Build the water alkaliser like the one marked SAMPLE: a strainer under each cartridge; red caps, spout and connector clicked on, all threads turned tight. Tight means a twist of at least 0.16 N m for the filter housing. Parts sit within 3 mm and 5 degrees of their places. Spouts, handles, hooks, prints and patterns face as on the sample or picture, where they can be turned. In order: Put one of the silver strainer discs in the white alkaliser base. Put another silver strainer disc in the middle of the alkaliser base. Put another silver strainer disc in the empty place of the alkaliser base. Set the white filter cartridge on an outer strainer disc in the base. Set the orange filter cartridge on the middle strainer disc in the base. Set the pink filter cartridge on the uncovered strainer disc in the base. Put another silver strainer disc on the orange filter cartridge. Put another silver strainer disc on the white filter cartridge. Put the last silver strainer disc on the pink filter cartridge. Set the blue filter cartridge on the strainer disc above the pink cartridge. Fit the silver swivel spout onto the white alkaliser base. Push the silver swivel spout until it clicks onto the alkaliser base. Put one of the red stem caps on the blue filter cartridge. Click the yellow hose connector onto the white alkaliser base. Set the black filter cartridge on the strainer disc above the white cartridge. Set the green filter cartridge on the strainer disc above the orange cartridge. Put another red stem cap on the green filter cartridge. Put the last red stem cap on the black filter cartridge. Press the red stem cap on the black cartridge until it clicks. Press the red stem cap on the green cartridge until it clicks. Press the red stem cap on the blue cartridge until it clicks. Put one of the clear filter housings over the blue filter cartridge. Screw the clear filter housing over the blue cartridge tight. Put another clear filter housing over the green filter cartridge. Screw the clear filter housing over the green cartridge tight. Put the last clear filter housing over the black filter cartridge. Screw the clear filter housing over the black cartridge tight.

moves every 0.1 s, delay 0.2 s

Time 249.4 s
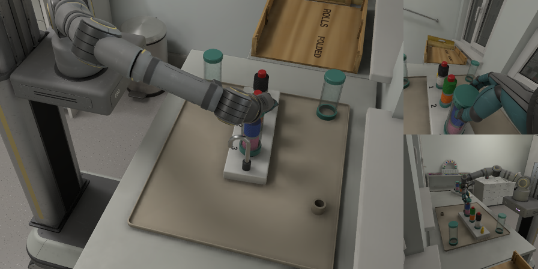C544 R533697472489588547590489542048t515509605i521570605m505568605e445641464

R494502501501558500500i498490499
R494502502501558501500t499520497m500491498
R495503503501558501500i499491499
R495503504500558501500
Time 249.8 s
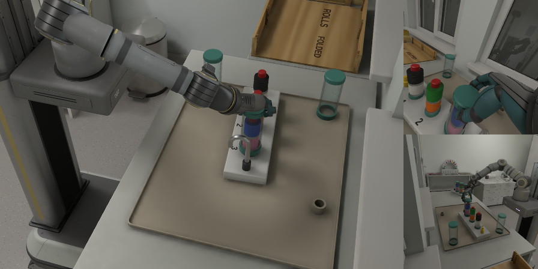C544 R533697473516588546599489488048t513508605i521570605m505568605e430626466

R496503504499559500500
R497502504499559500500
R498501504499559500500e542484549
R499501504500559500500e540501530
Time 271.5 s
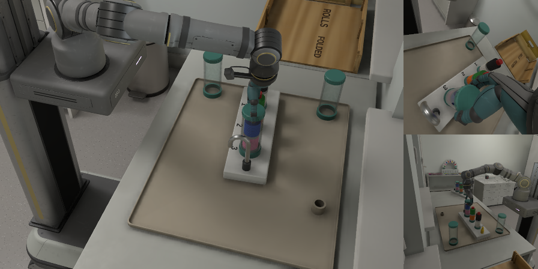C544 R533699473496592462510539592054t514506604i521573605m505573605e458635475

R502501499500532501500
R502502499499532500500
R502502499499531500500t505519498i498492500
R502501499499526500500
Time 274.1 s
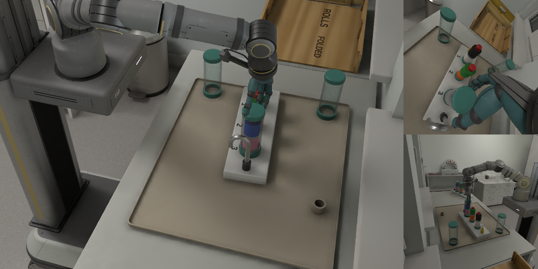C544 R533692474479592468551539577069t512498604i520580605m505580605e455629475

hold
hold
hold
hold
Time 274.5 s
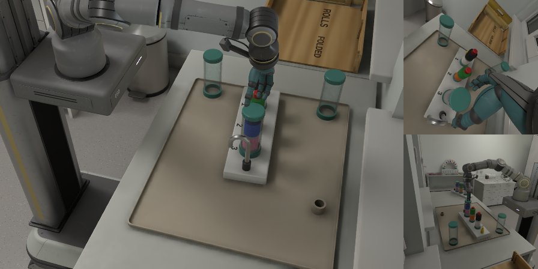C544 R533687474479592468551539577069t512498604i520580605m505580605e455627477

Re501495505
Re503489510
Re505485516
Re505484517
Re506486518
R500499500
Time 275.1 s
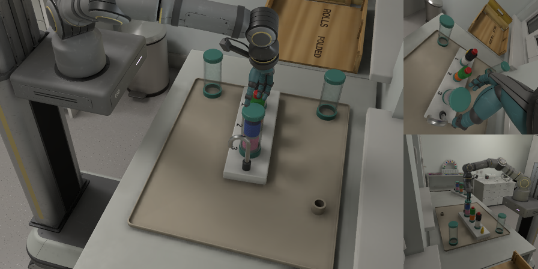C544 R533687474479592468551539577069t512498604i520580605m505580605e456624479

hold
hold
hold
R500495502501493500500t500504500i500497500m500497500
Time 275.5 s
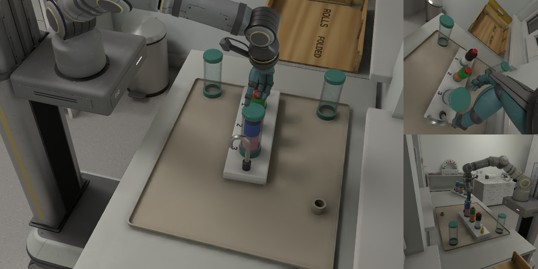C544 R533687474479592468551539577069t512498604i520580605m505580605e457621484

R501490506502485500500t501507501i500498500e503507495
R502485512503472501500t500503500m500498500e505514492
R502482518504463501500t500501500i500499500m500499500e509520491
R502482522504455502500t500499500e514525494
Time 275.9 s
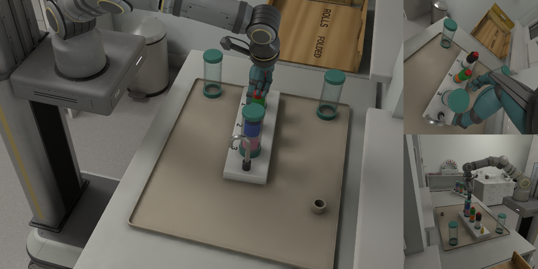C544 R533685475482593467543538582063t513502604i520578605m505578605e457621483

R501484525505452502500
R501487525504450503500
R502490526504450503500
R502492525504449504500
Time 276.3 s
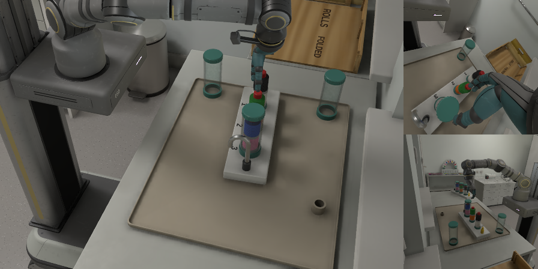C544 R534679483499594466491533594063t513502604i520577605m505578605e463629482

R503493525503449505500
R504494523502449505500
R505495523501449505500
R505496522501448505500e521501538
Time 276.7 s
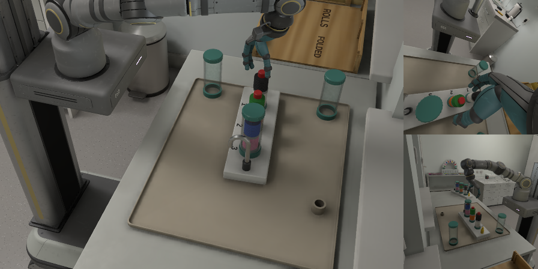C544 R535677490511595472445529578063t513502604i520577605m505578605e469632488

R506496522500448506500e516495545
R507496521499448505500e512488547
R509496521498449505500e508491541
R510496519498449504500e504491531
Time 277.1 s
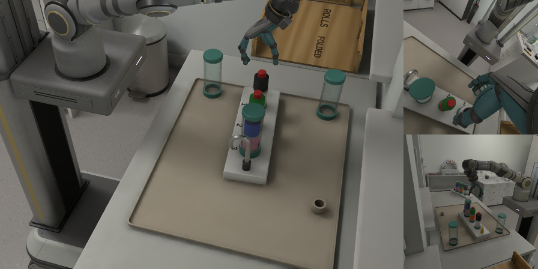C544 R538676499519597483407523527063t513502604i520577605m505578605e477633504

R511497518497449504500
R512498517497448504500
R513498517496448503500
R515498517496448502500
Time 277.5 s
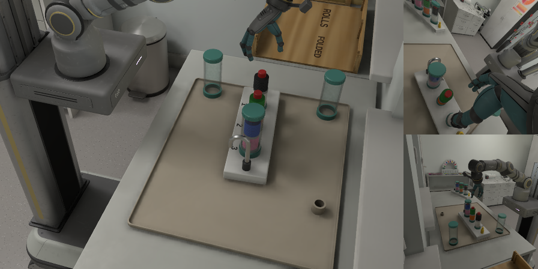C544 R541675506522597492406518470063t513502604i520577605m505578605e477630513

R516499516495448501500
R518499515495448501500
R519499513495448500500
R521499512495448499500
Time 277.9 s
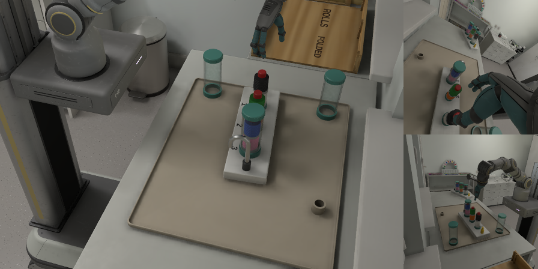C544 R546674511522598499433514427063t513502604i520577605m505578605e475625515

R522499510495449498500
R523499509496449498500
R524499507496448497500
R526499506497448497500
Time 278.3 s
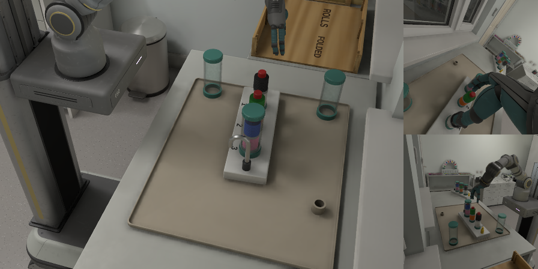C544 R553674516520598507493509401063t513502604i520577605m505578605e469617514

R527500504497448496500
R530499503498449495500
R531500501499450495500
R530500499500454495500
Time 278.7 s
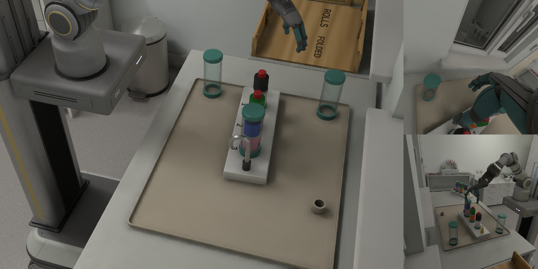C544 R561674518518598514544505410063t513502604i520577605m505578605e466614510

R529501497500461495500
R531505496500474496500
R535513496
R539526496
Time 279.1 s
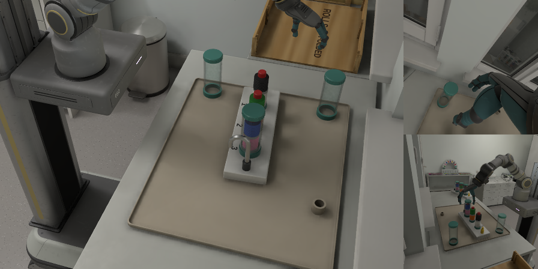C544 R572675519513597521584500446063t513502604i520577605m505578605e467619500

R541538496
R539546496
R535549496
R525545497
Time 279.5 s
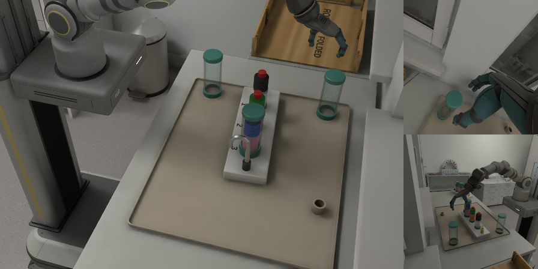C544 R583683518513597522586500449063t513502604i520577605m505578605e475630503

R515537497
R507523498
hold
hold
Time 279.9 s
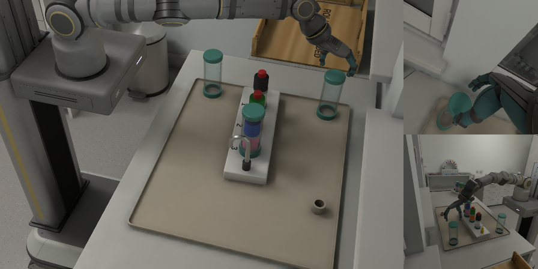C544 R591697518513597522586500449063t513502604i520577605m505578605e483647511

hold
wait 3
R500498499
hold
hold
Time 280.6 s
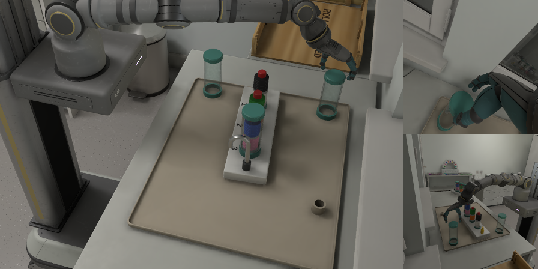C544 R592699518513597522586500449063t513502604i520577605m505578605e483650512

hold
R499507501
R498515501501499500500t500503500i500497500m500497500
R498521501t500505500i500495500m500495500
R499521500t500505500i500495500m500495500
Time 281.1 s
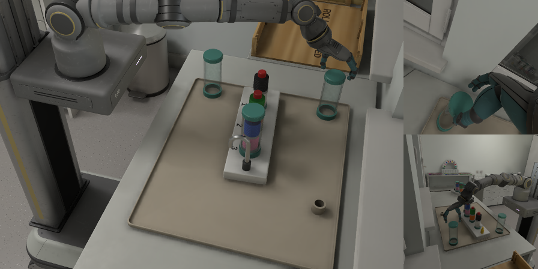C544 R592699518513597522586500449063t513502604i520577605m505578605e483650513

R499515500t500505500i500495500m500495500
Rt500505500i500495500m500495500
Ri500495500m500495500
Rt500501500i500499500m501500500
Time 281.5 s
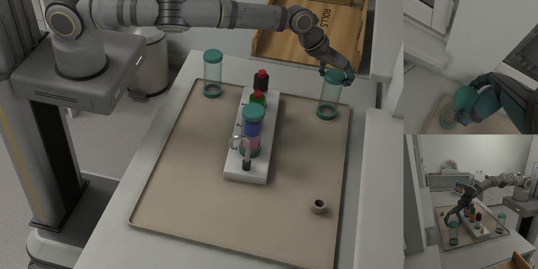C544 R591706518513597523586500449053t513507604i520572605m505572605e483652511

R500500499t500510500i500496500m500496500
Rt501522497i499491499m500492498
Rt502529494i499487498m499487497
Rt502527495i499486499
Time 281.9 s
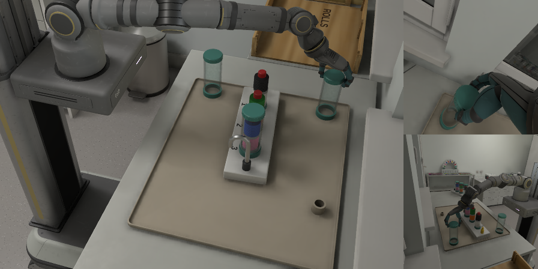C544 R591706518513597523586500449049t513509605i520570605m505570605e483653511

Rt502528494i499485498m500485497
R500498499
R499490499
R497480498500498500500i498485498
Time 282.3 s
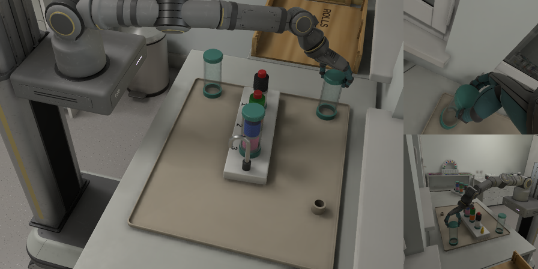C544 R591706518513597523586500449047t513510605i521569605m505570605e483653512

R489465495500494500500
R478456490500490500500
R465451485500486500500
R455451481500483500500
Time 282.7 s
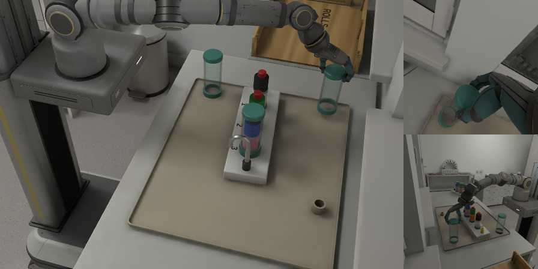C544 R590699517512597523588500452047t513510605i521569605m505569605e483649509

R449453479500480500500
R446456478500478501500
R445459478501477501500e450473458
R444461477501477501500
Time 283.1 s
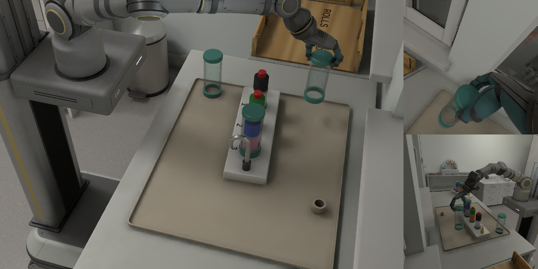C544 R576684511508597524595499470047t513510605i520569605m505569605e472632493

R443463477501477500500
R442466476500478500500e450500462
R443469477500480500500e452510463
R445474477501483501500e456521464
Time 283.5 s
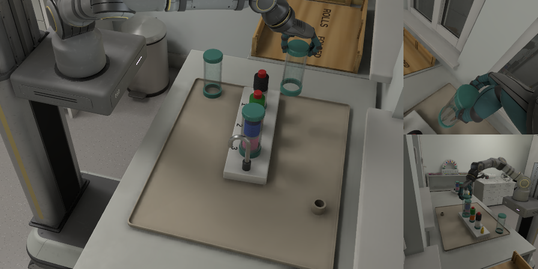C544 R555671503501597526600500498047t513510605i520569605m505569605e451624476

R454482481501487501500e465521472
R465491485501490501500e475523478
R480497491e486517487
R491499495
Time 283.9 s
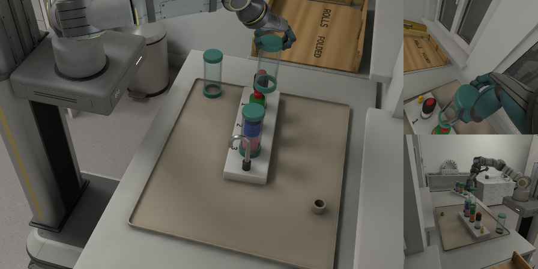C544 R541664497497597525599500513047t513510605i520569605m505569605e441628468

hold
hold
hold
hold
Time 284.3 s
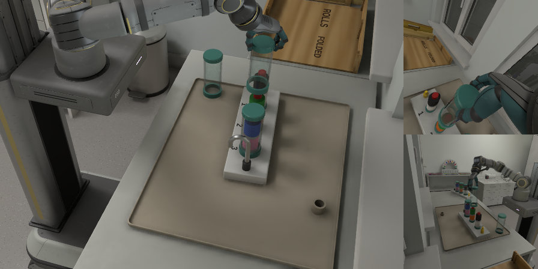C544 R537664495495597526599501517047t513510605i520569605m505569605e437632464

hold
R500500500
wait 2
R500502500498500499500
R500504499497500498500
R500508499497500498500
R500511499498500498500
R500514500
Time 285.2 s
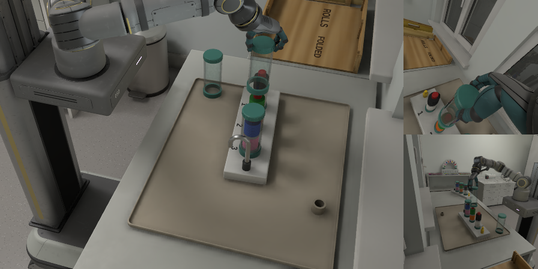C544 R537665495496597524599500516047t513510605i520569605m505569605e437632464

R500515500
R499516500
R499517500
R500521500
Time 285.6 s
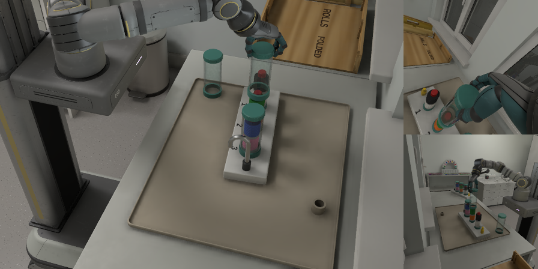C544 R537669495498597523599499517047t513510605i520569605m505569605e436633463

R500527500
R500534500
R500537500
R500539500
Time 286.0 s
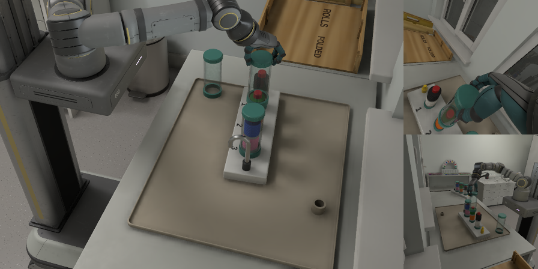C544 R537677495498597523599499517047t513510605i520569605m505569605e436637462

R500539500
R500536500
R500531500
R500520500
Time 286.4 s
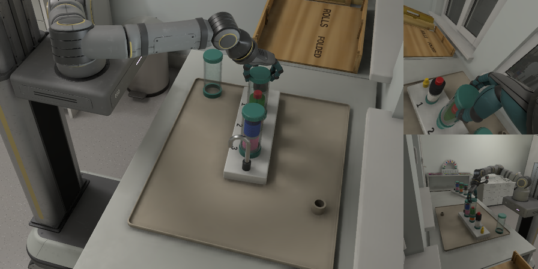C544 R537688495498597523599499517047t513510605i520569605m505569605e436640461

hold
hold
hold
R499501498500509500500t501525495i498486498m500487497
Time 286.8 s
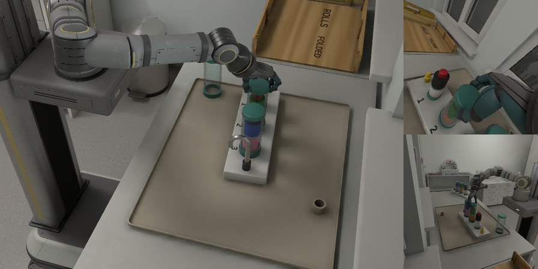C544 R537696495498597523599498517047t514510605i521569605m505569605e437643460

R499501499500520500500t501523496i498487499m500488498
R498501499499534500500t500522496
R498501499499543500500t500521496i498488499m500489498
R497502500500549501500t500520497
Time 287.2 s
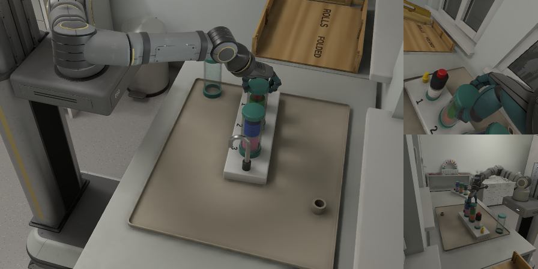C544 R537697495499597523600499509047t514510605i521569605m505570605e436640461

R497502500500552500500t499519497
R498501500500553500500i498489499m500489498
R498501501499553499500t499518497
R498501501499553500500e533494525
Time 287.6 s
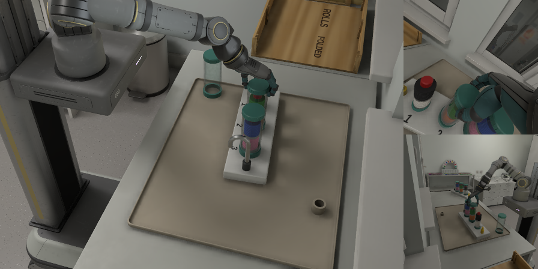C544 R537697495511598519588500453047t514510604i520570605m505570605e441617475

R499501501499554500500m500490498
R499501501500554500500
R499501501500554500500
R499501502499553500500
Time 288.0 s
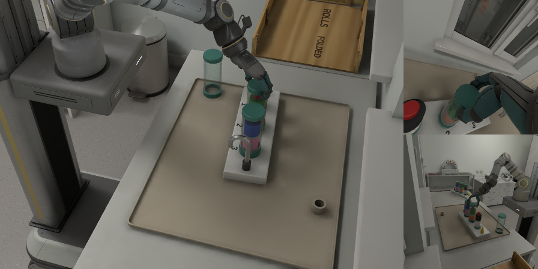C544 R537697495520598509547499412047t513510604i520569605m505570605e452616484

R499501502499553501500e541524521
R500501502499553501500
R500501502500553501500
R500501502500553500500
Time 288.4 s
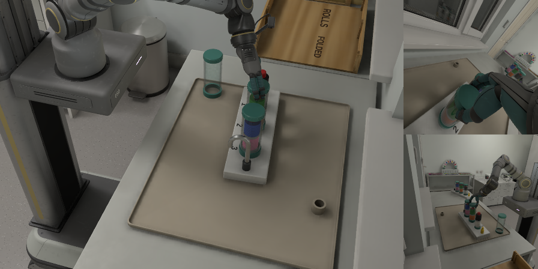C544 R537697495522597498497499400047t513509604i520569605m505569605e461620489

R500502502500552500500t501514498i499493499m500493499
R500502502499546501500t500505500i500498500m500497500e527528529
R500502502499537501500t500499500i500501500m500501500
R500501502500523501500t500499500i500502500
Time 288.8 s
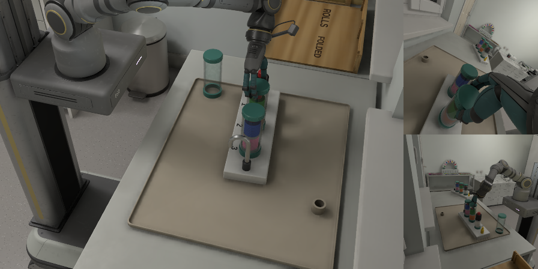C544 R537697495517597486441499419047t512509604i520569605m505569605e473630497

R500501501500512500500t500498500i500502500m500502500
Rt500498500i499502500m500502500
Rt500494500i499505500m500506500
Rt500491500i500509500m500509500
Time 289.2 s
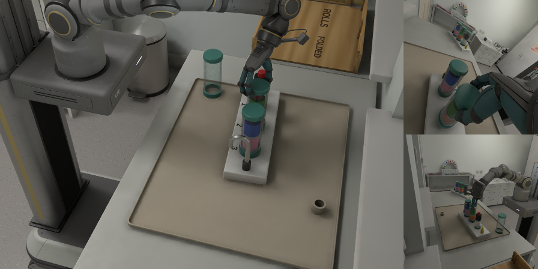C544 R537697496511598481418498443052t512507604i520572605m505571605e478637503

Ri500507500m500507500
Rt500496500
hold
R500496499501494500500
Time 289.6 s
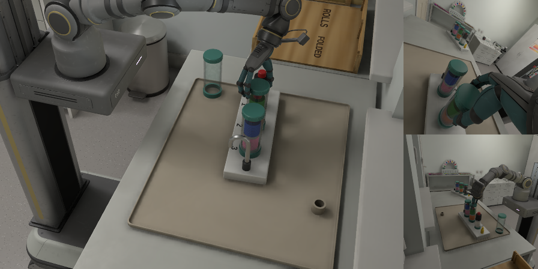C544 R537697496511597481418498444067t512500604i520579605m506579605e478637503

R500489499503483500500
R500485498505467500500
R499486496507451500500
R499491496509440501500
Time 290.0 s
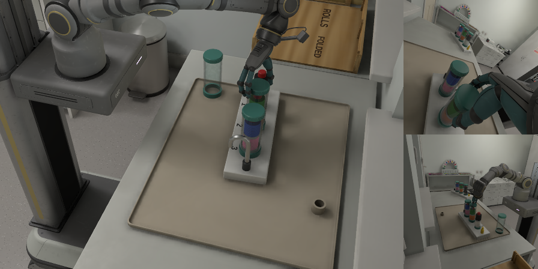C544 R537695496514598485427500432069t512499604i520580605m506580605e475632501

R498495496509435503500
R499498497508434505500
R500499498507433506500
R501500499506433507500
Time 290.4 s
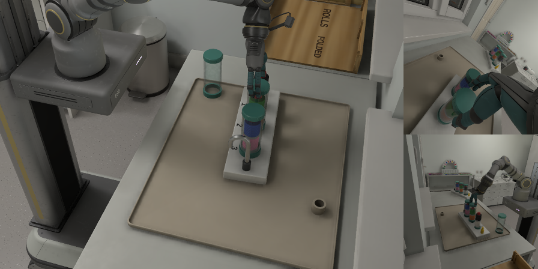C544 R537693495514599505488507401069t512499604i520580605m506580605e462619492

R501499499505433508500
R502499499503433509500
R502499499501433509500e480517468
R502501500500433508500t500506500i500495500m500495500
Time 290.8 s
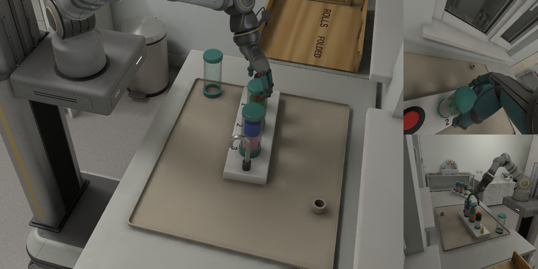C544 R537693496496599515559515420069t512499604i520580605m506580605e451616483

R502504500499433506500
R502507500499438504500t500506500i500495500m500495500
R501509500499447502500t500506500i500495500m500495500
R500508500499461500500t500506500i500495500m500495500
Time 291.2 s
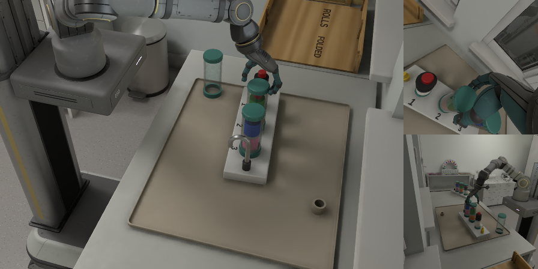C544 R537693496481598507594520473060t513503604i520576605m506576605e448623475

Rt500505500i500495500m500495500
Rt500501500i501500500m500499500
Rt500507500i500497500m500498500
Rt500514499i500493500m500494499
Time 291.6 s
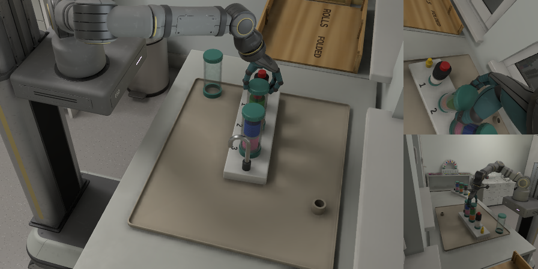C544 R537695495480598497597521513052t513507604i520572605m505572605e447632469

Rt501519498i499490500m500492499
R500501500500502501500m500492499
R500501500500512501500t501519498i499489500m500490499
R500501499500527501500i499489499
R500501499500546501500
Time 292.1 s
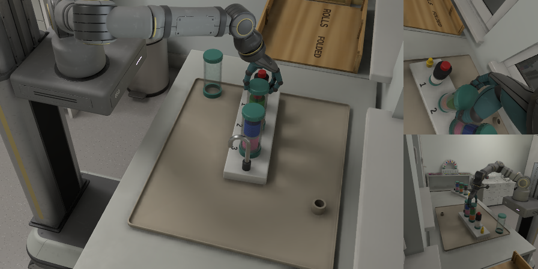C544 R537696495480598497597521513050t513509604i520572605m505571605e447632469

R499501499500562501500i499490499
R499501499500571501500
R499501499499575500500e524482533
R499501499499576500500
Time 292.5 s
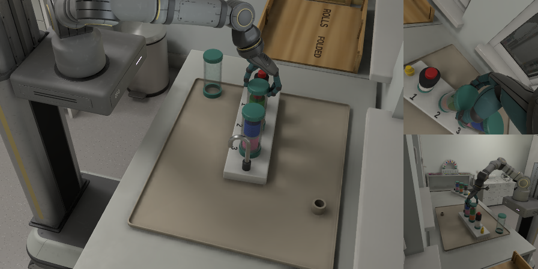C544 R537696495480598508591522464050t512509604i520571605m505571605e449625474

R499501499499576500500
R499501499499576500500
R499501500500576501500
R499501500500576501500
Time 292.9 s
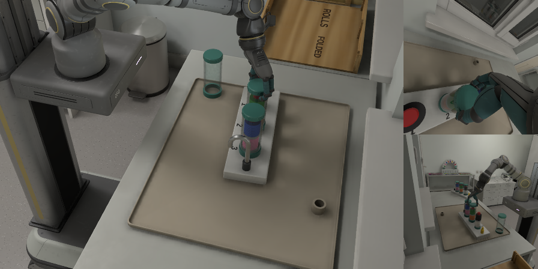C544 R537696495495598521523521405050t512508605i520571605m505571605e459621487

R499501500500576501500t504520498
R499501501500576501500
R499501501500576501500
R499501501500576500500
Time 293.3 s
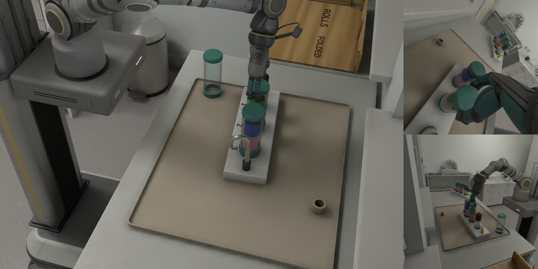C544 R537696495512598517444521420050t512509605i520571605m505571605e469628494

R500501501499576500500
R500501500499576500500
R501501500500576501500
R501501500500576500500
